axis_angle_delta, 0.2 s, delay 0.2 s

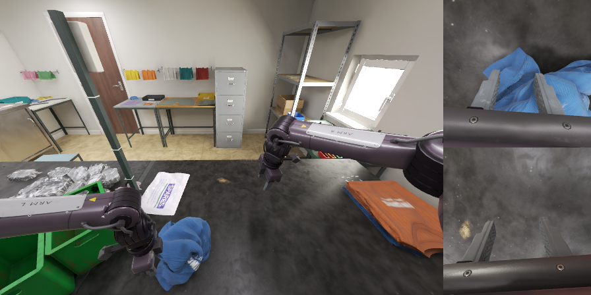R 607 -181 210, 20 4 -98, -97 -16 -20, 55. L 357 227 87, 0 0 -100, 96 27 0, 43. Base. Head 0 32. Camera 146 0 675, 85 0 -53, 0 -100 0

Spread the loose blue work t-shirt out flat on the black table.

right position: 0.0 0.0 0.0
left position: 0.0 0.0 -4.3; rotation: -0.36 -0.92 -0.17 0.1
head: 0.0 0.1
